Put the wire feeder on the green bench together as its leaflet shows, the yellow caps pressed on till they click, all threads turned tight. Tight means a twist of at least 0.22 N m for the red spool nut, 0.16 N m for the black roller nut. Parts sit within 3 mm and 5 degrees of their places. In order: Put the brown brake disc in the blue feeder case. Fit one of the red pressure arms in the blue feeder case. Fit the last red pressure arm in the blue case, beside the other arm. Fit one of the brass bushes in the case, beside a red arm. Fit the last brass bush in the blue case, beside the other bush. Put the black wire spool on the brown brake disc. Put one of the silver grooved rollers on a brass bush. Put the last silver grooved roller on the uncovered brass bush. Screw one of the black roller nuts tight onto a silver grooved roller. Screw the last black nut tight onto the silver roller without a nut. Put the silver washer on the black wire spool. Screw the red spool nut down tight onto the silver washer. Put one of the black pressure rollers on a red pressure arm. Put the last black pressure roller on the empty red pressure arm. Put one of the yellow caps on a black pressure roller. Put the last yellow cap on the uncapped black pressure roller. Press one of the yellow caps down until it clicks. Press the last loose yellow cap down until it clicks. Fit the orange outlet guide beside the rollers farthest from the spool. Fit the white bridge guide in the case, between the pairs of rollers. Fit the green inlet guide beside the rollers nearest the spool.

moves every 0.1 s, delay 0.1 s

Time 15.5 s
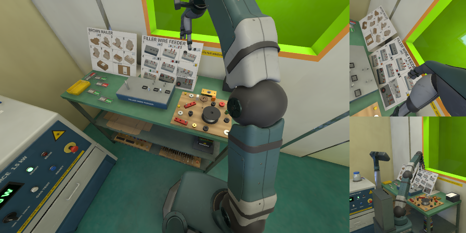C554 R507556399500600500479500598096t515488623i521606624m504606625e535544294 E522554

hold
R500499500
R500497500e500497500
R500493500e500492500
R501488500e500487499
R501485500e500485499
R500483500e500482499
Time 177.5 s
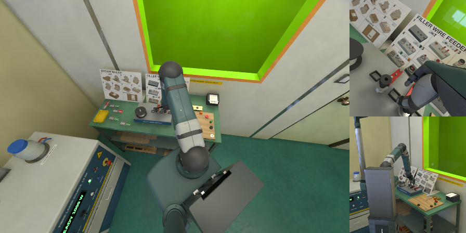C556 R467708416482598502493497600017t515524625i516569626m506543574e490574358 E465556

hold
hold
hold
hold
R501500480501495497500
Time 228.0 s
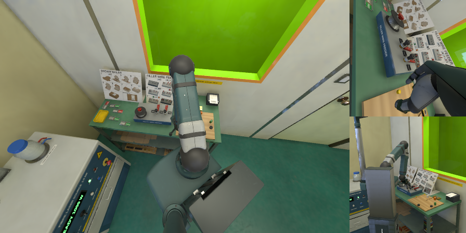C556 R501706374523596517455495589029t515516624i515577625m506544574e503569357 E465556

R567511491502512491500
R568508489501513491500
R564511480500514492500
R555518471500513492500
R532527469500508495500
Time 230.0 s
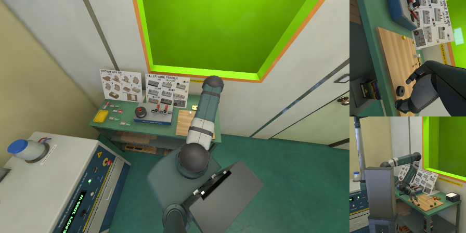C556 R541722356545589509481500598028t515517624i515577625m506544574e541596364 E465556

R518513521499503500500t500505500i500495500m500499500
R513520514t501514498i501487498m500500498
R505520506500501500500t500496501i500505501m500500501
hold
Rt500492501i499508501m500500502
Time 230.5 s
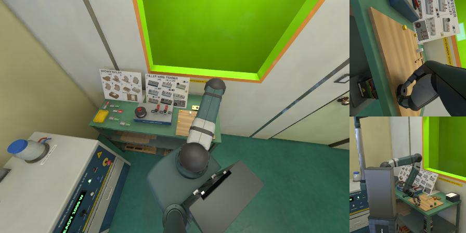C556 R546730362545589507485500599019t515523624i516570625m506543573e544600364 E465556

hold
Rt500498500i499504500
Rt500507500i500496500
Rt500506500
Rt500506500
Rt500505500i500495500
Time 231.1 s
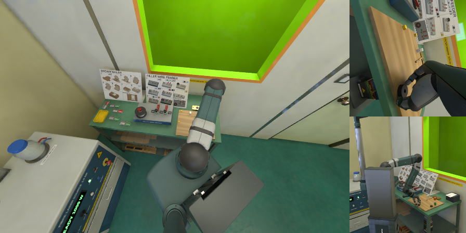C556 R546730362545589507485500599018t515524624i515572626m506543574e544600364 E465556

Ri500495500
R500501500t500499500i500494500
Ri500494500
Ri501493500
Ri501492500
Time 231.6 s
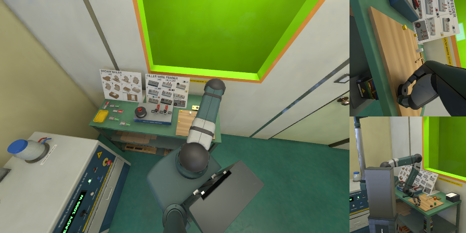C556 R546730362545589507484500599015t515525625i515568626m506543574e544600364 E465556

Rt500502500i501495499
Rt500507499i501491498m500500498
Rt500508499i501491497m500500497
R500494499t500508498i501490497m500500497
R500482499m500500497
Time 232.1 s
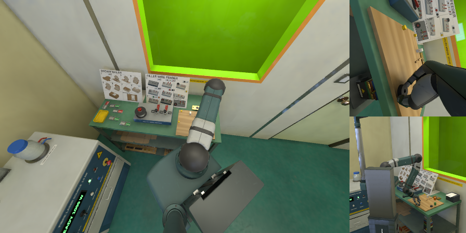C556 R546729362545589507484500599013t515527625i515565626m506544572e544599364 E465556

R493472504499497500500i501492498m500500497
R480470512499491499500t501506499i501494499m500500497
R466473521498485499500m500500497
R456478527498482499500t501507499
R450481530498480499500i501492498m500500498
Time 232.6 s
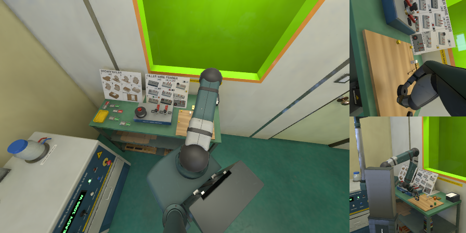C556 R534716370544589513467503594013t515526625i515565626m506544568e530582363 E465556

R447482531498480499500t500508498
R447482532497481499500i501491498m500501498
R446482532497482499500
R446481532498483499500
R446482531498485499500m500500499
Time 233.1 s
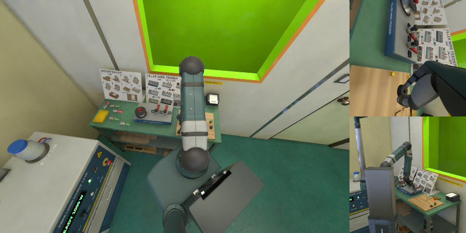C556 R511707385541588522441508580013t515526624i515564626m506545565e511570359 E465556

R446482531498486499500
R445482531498486499500
R445481531498487498500
R446481531498488498500
R447482531499489498500
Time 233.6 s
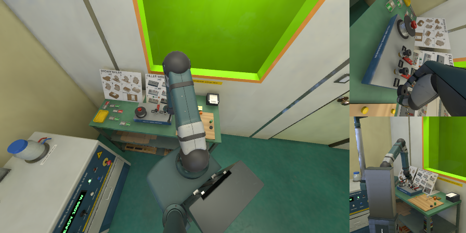C556 R485698401537588528423512563013t515526624i515564626m506545565e496561351 E465556

R446482531499489499500
R446484531499490498500
R447488530499491498500
R456503525499493499500
R471524516499495499500
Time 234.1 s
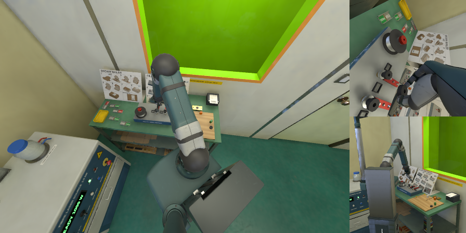C556 R459691418535588533414517548013t515526624i515564626m506545565e486562348 E465556

R485539507
R494541502
R498531499
R500515498
Ri501493498
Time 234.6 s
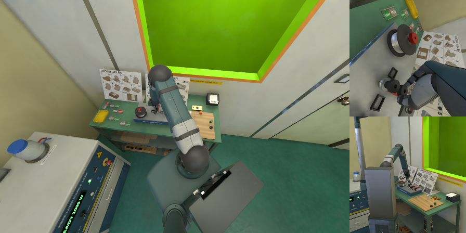C556 R453707421535588533412518545013t515526624i515564626m506545565e480577355 E465556

Rt500506499i501494498m500500501
Rm500500502
R499503500
R500509500i501494499m500499502
R500513500
